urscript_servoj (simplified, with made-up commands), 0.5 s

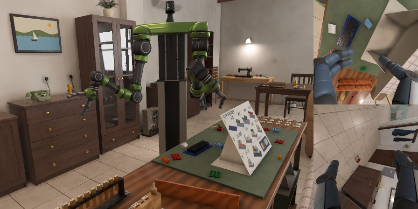R joints 44 7 120 1 -109 1, 467 -593 1055, 61 -60 -52, 36 -38 85, 126, tips 0 -75 146, 12 74 147, -12 74 147. L joints -5 30 96 -52 -112 -122, 607 270 1072, -2 13 -99, 18 98 12, 57, tips 0 38 137, 12 -36 137, -12 -36 137. Torso joints 682. Base. Camera 1843 134 1350, -97 -14 -20, -13 99 -3
right: servoj([0.7682, 0.1285, 2.0926, 0.0092, -1.8977, 0.0200])
right: rq_move(0)
right: set_thumb([0.000, -0.075, 0.146])
right: set_index([0.012, 0.074, 0.147])
right: set_middle([-0.012, 0.074, 0.147])
left: servoj([-0.0925, 0.5164, 1.6794, -0.9059, -1.9494, -2.1346])
left: rq_move(140)
left: set_thumb([0.000, 0.038, 0.137])
left: set_index([0.012, -0.036, 0.137])
left: set_middle([-0.012, -0.036, 0.137])
set_torso([0.682])
set_base([0.000, 0.000, 0.0000])

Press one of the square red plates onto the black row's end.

left: servoj([0.1217, 0.5849, 1.6942, -0.9140, -1.9759, -2.1696])
left: rq_move(161)
left: set_thumb([0.000, 0.030, 0.134])
left: set_index([0.012, -0.030, 0.135])
left: set_middle([-0.012, -0.030, 0.134])
set_base([0.000, 0.000, -0.0003])
